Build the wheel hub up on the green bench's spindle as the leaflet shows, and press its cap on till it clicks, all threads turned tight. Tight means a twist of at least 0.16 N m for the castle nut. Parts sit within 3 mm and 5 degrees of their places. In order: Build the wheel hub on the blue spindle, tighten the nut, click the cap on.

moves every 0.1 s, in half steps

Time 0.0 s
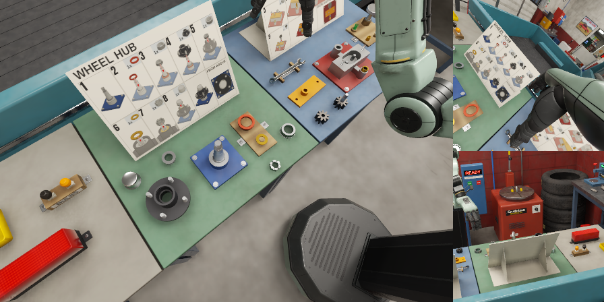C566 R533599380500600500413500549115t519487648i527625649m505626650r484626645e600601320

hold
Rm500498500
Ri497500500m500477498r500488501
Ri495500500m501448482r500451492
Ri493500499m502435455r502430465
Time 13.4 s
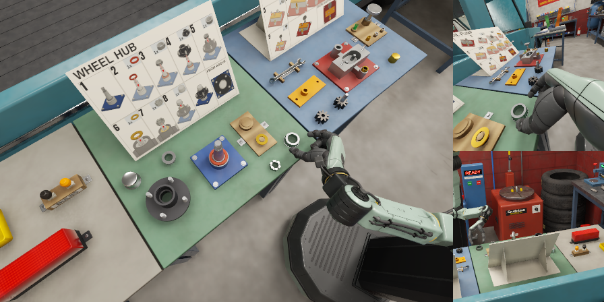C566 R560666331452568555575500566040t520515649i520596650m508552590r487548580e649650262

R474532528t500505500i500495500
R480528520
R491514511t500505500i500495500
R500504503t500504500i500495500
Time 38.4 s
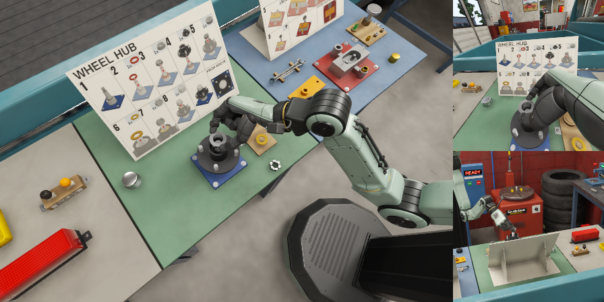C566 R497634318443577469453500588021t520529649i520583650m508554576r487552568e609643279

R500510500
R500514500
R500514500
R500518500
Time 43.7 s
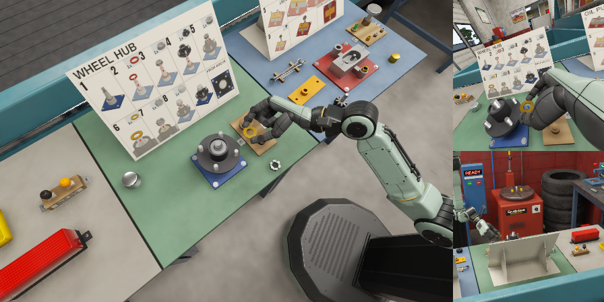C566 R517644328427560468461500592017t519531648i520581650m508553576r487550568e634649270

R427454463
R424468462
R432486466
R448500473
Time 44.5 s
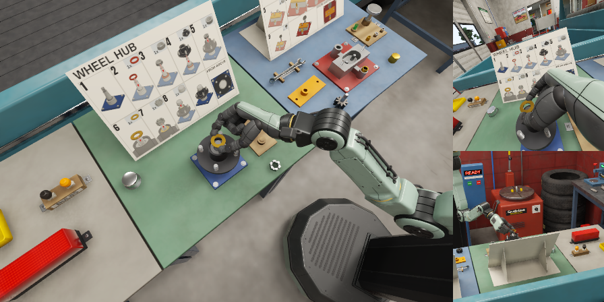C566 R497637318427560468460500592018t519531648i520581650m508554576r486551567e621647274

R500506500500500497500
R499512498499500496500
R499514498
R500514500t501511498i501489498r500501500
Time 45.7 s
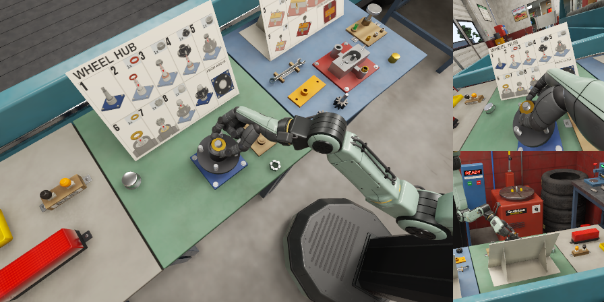C566 R497642318428561468460501592023t519526649i521583649m508554577r486550568e622647274

Rt500495500i498512500m500500507r501497508
Ri499504500m499500507r500499507
R507496502502498499500i500499500m499499506r500500506
R521492506507490496500m500499505
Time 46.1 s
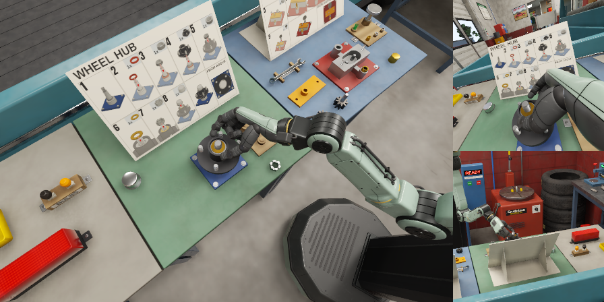C566 R498643318429562468460501591033t519521649i519593650m508553586r486548577e622647274

R532492510513484494500i500498500m500500502r500500502
R533492511516478491500m500500502
R531494508518472490500t500503500i500498500
R527496504519470489500t501500500i500499500
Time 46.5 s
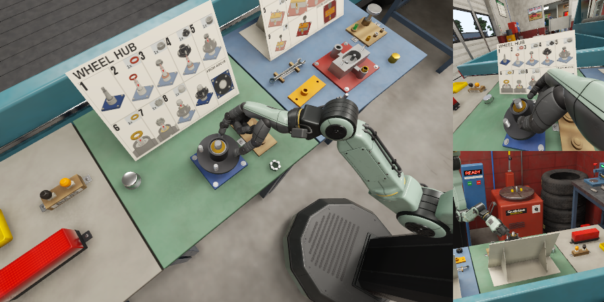C566 R505641320438570465445493583031t519522649i519591650m508552589r486548579e623647275

R525500502519472489500t501504500i501496500m500500499
R528500502519472489500t501500500i500500501m500501500
R527502501519472489500t500503500i500497500m500500501
R527506501519472489500t500504500i500496500m500500501
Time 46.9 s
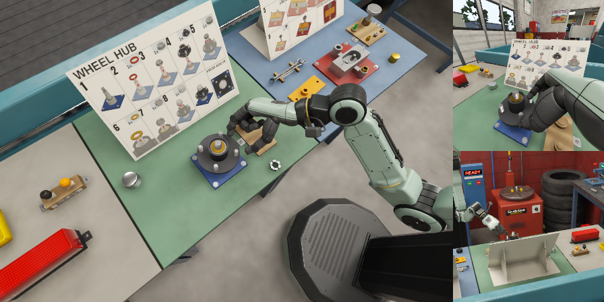C566 R512642320452580465428487568029t520524649i520590650m508553589r486548579e622647278

R528510500518472487500t499500500i500499500
R529510497518472487500t500501500i500498500
R527512495519470489500t500499500i499500500
R527516495519470489500
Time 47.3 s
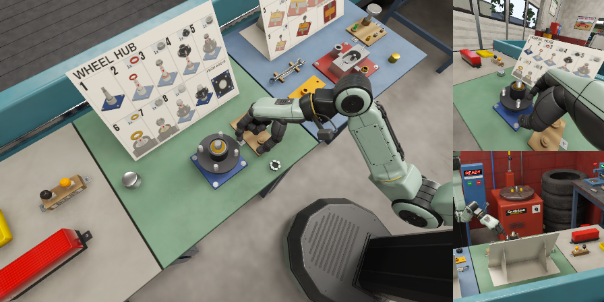C566 R519645320467589469414485548025t520525649i520587650m508552590r486548579e621646280

R527520495519472489500
R527522495519472489500
R527522495519472489500
R527524495519472489500
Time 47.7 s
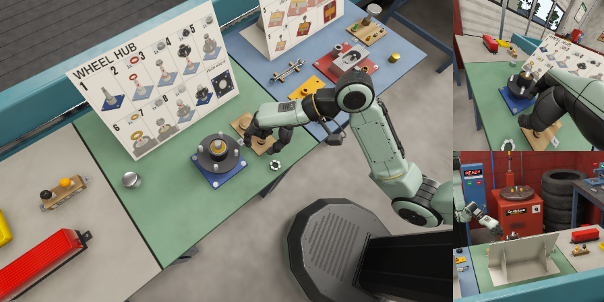C566 R525650319481595477404487526026t520525649i519587650m508552590r486548579e622646281

R527528495518472487500
R526530494518472487500
R526530494519472489500
R526530494519472489500
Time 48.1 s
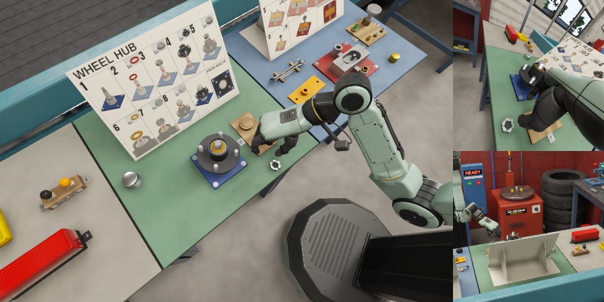C566 R532657319493599489400493503026t520525649i519587650m508552590r486548579e622646280

R528532492518474490500
R528534492514480491500
R523528493509488495500
R512512498503494497500
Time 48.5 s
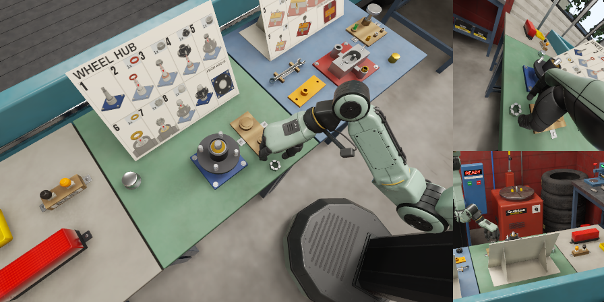C566 R538664317499600500401499487026t520525649i519587650m508552590r486548579e625647277

hold
hold
hold
R502516490
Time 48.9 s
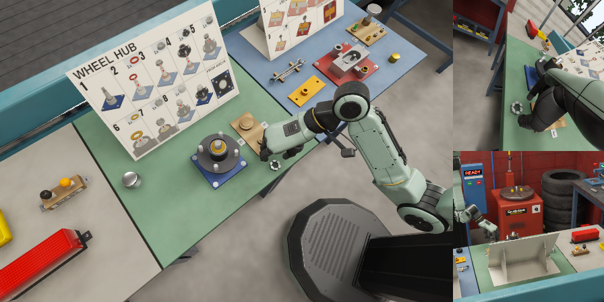C566 R538664318500600500401500486026t520525649i519587650m508552590r486548579e625647278

R504532483502500499500t500501500i500498500
R503534485t500505500i501495500
R501524489
R500514494t500504500i501495500
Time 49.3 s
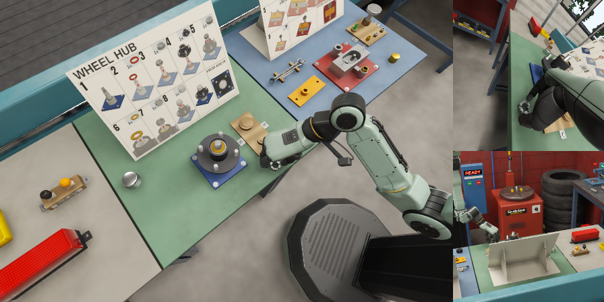C566 R539670314501600500401501486020t520529649i520584650m508552590r486548579e629648274

Rt499504500i500495500
Rt500504500i500495500
Rt500504500i500495500
Rt500504500i500495500
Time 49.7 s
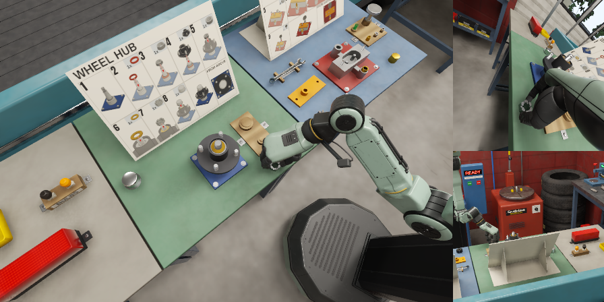C566 R539671314501600500401501486014t520532649i520579651m508552590r486548579e629648274

Rt500504499i500495499m500500499
Rt501513497i502487496m500500497r500500497
Rt502521494i504479493m500499496r500500496
Rt502522493i504479493m500500496
R502500499t502524493i503478493m500500496r500500497
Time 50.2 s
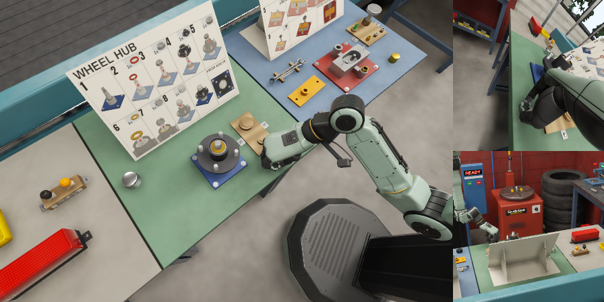C566 R539671314501600500401501486011t519534648i522577650m508552586r486548576e629648274

R500496500m500500496r500500497
R497474500500498500500m500500496r500500497
R490448498500496500500m500500496r500501497
R471430493500488500500m500500496r500501497
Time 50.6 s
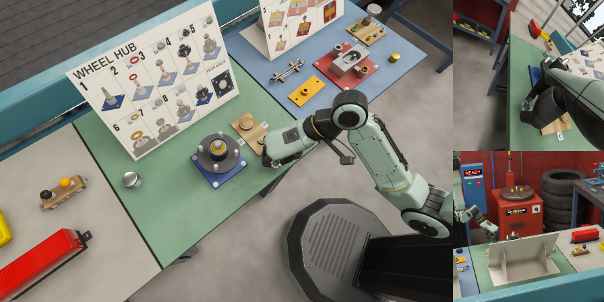C566 R538665314500600500401500484011t519534648i521577650m508552581r486549572e626648276

R451422489500478500500
R437424488500474500500t503523493m500500497r500501497
R431428490499476498500
R426434489497476500500m500501498r500501498
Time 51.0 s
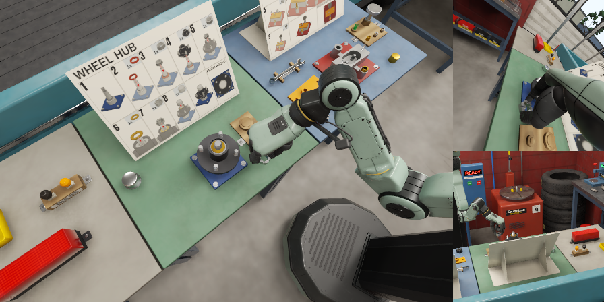C566 R525649312501600501405501467011t519534648i521577650m508552577r486550569e609642286

R423438492498476501500
R419444497500472500500m500501499r500502499
R417448504500470500500
R422462513498470501500
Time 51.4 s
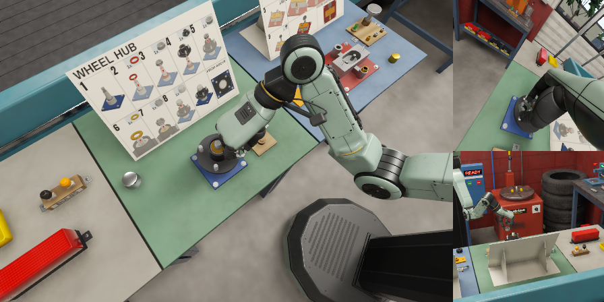C566 R507636311501600501415501448012t519534648i521577650m508554576r486552567e589629295

R434476521500468503500
R454492529500472503500
R470502530500480503500
R486504520500490503500
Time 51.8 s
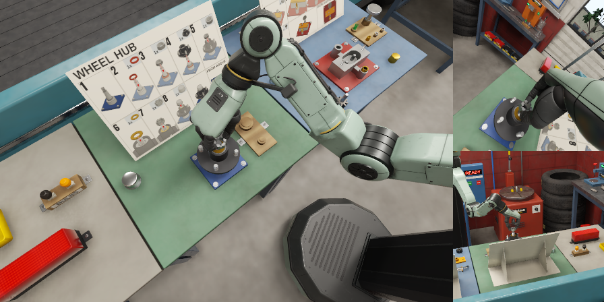C566 R496634317501600500427501431012t519534648i521577650m508554576r486552567e579617302

hold
hold
hold
R502506499
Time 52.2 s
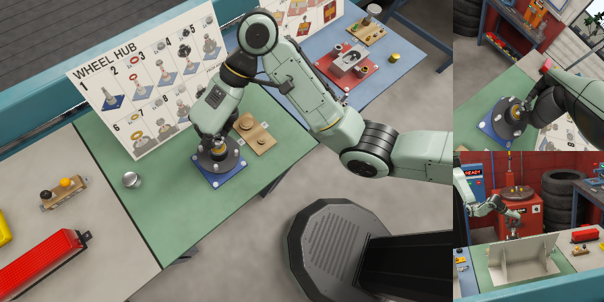C566 R496634318500600500428500430012t519534648i521577650m508554576r486552567e578617303

R500514500
R500516500
R502516499
R502520499
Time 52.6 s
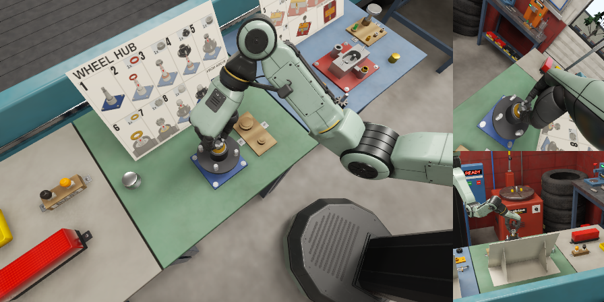C566 R496637317500600500428500431012t519534648i521577650m508554576r486552567e579618302

R500520500
R500512500
hold
hold
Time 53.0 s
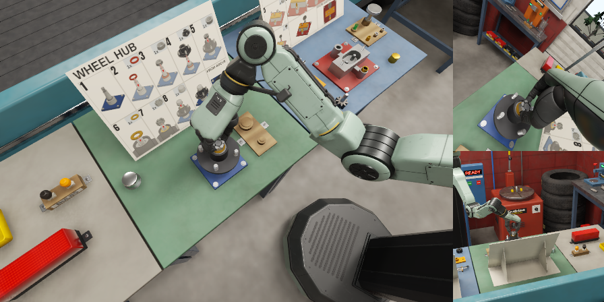C566 R496640318500600500428500431012t519534648i521577650m508554576r486552567e580619301

R500502500502538499500
R500502500502576499500
R500502500501588502500
R500502500501586502500
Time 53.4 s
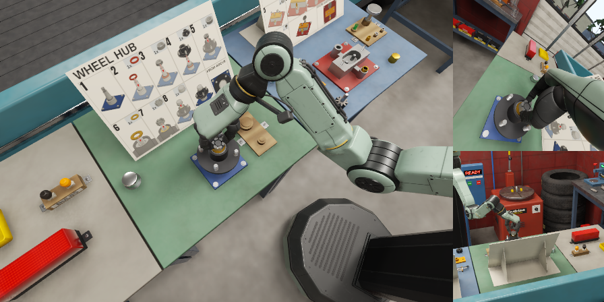C566 R496640318500600500405500469012t519534648i521577650m508554576r486552567e586627295

R500502500500586500500
R500502500500586500500
R500502500502586499500
R500502500502586499500
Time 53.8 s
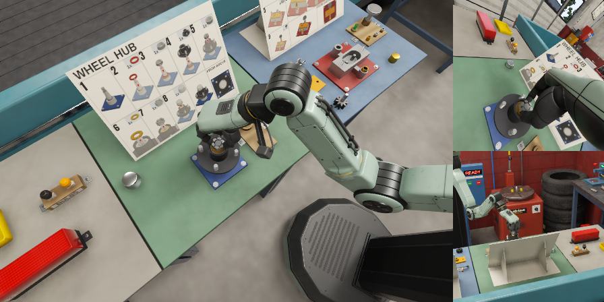C566 R496640318501600499406501534012t519534648i521577650m508554576r486552567e590632285

R500502500503582500500t504518495i503482494
R500500500503552500500t501507498i501493498
R500500500502520499500t500499500i500501500
hold
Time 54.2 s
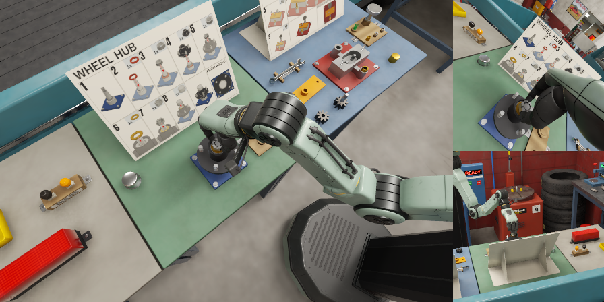C566 R496640318500600500427500568014t519533648i520578650m508554576r486552567e588632280

Ri500501500
Rt500499500
Rt500498500i499502500
Rt500494500i499507500m500499503r500499503
Rt501491500i499510500m500499507r500499506
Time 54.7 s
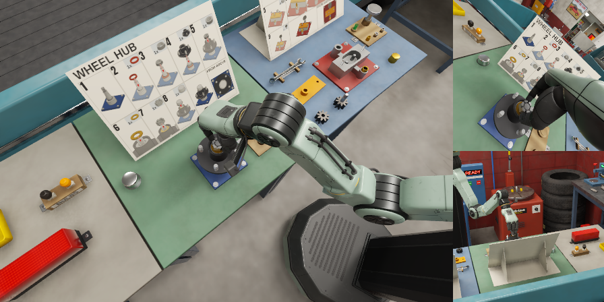C566 R496640318501600500427500568018t518530649i520582650m508553576r486552568e588632280

R500500500t501493500m500501508r500499506
Rt501497500i500503500m500500507r500499506
Rm500500507r500498505
R502500499m500500503r500498505
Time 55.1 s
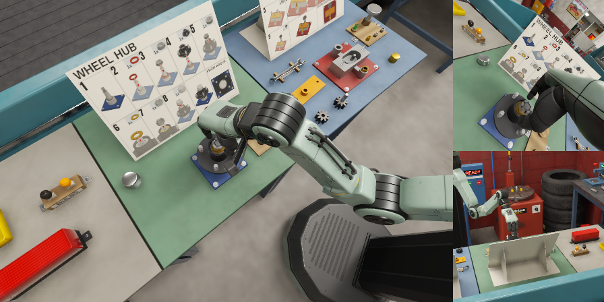C566 R496640318501600500427500568028t519524649i519589650m508553586r486550576e588632280

R523502496m500500503r500498504
R546506493
R548504491
R539502488m500500501
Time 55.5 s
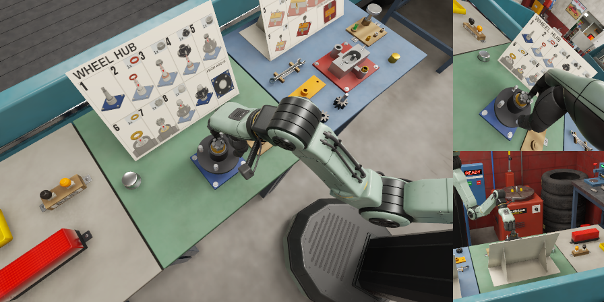C566 R503640317500600500427500568030t519524649i519594651m508553589r486548580e593636279

R527502480i501494499
R517500470i501493499
R503500463i501493499
R488500461i501494499
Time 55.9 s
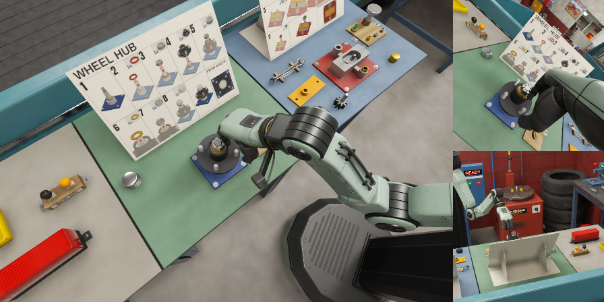C566 R508641312500600500427500569027t519524649i519587649m508553589r486548580e596638276

R474500467
R465502477i500502500
R462502495i500504501
R465502508i500505501
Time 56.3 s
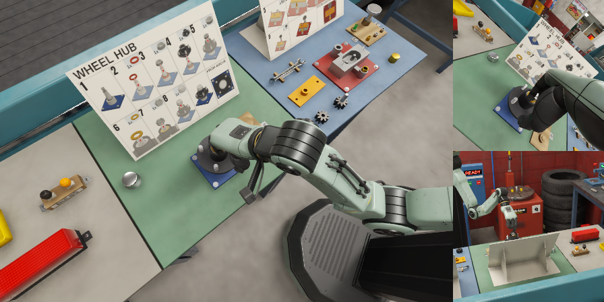C566 R502641307501600500427500568025t520524649i520582649m508553589r486548580e592636274

R473500520i499507502
R482502531i499508501
R494500536i498508501
R509500539
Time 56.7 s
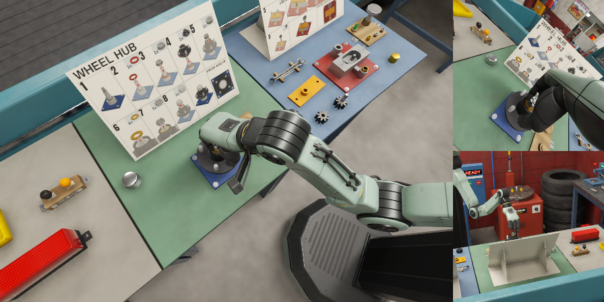C566 R497641311501600500426501567028t520524649i521588650m508553589r486548580e589634277

R527500538i497504500
R535500526
R536498506i499496500
R533498490i500494500
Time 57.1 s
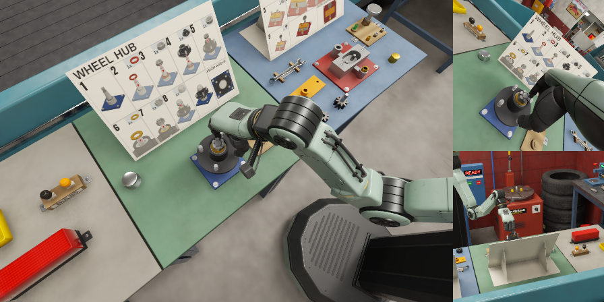C566 R504641317500600500427500568030t520524649i518594650m508553589r486548580e593636279

R524500479i500494500
R515500471i500494499
R503502466i501493499
R489500462i501493499
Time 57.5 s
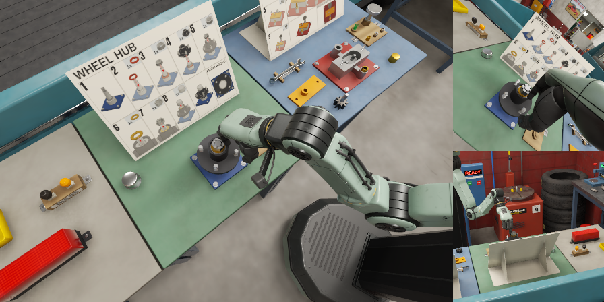C566 R508641312500600500427500569028t519524649i519588650m508553589r486548580e596638276

R474500467
R464502478
R462502495i499503501
R465502508i499505501
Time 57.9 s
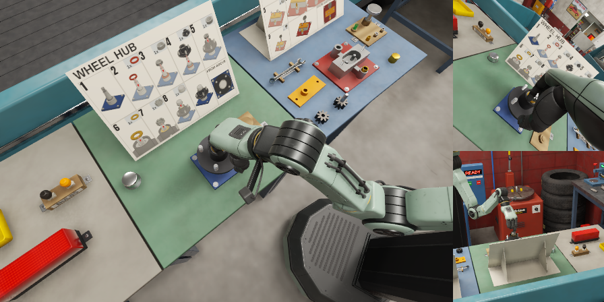C566 R501641307501600500427501568025t520524649i520583649m508553589r486548580e592636274

R476500521i499506501
R483500530i499507501
R497500537i498508500
R508500540i498509500
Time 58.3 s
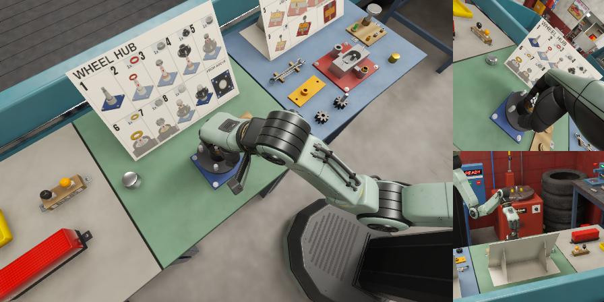C566 R497641311501600500426501567026t520524649i521586650m508553589r486548580e589634277

R514500532i497507500
R511498517i498500500
R504498502i499497500
Ri499495500
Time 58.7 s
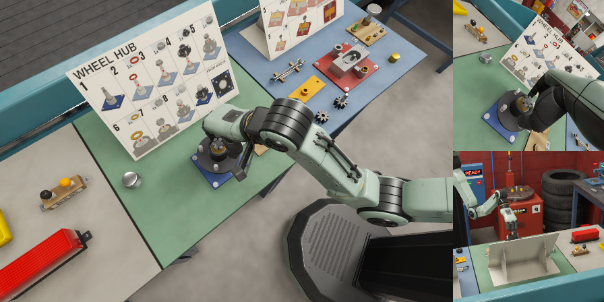C566 R499641316500600500427501568031t520524649i518595650m508553589r486548580e590634279

R502500499i500494500
R515500506i500493499
R527500511i501492499
R535500504i501491499
